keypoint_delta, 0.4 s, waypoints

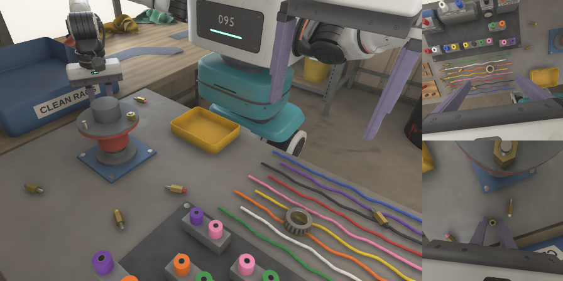R -296 463 687, 0 100 0, -92 0 -38, 30. L 157 208 337, 0 100 0, -77 0 63, 128. Base. Camera 1326, 1 62 79, 100 -2 0

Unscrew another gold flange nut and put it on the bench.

R500489500496500498504500502 L500500500 B500500500
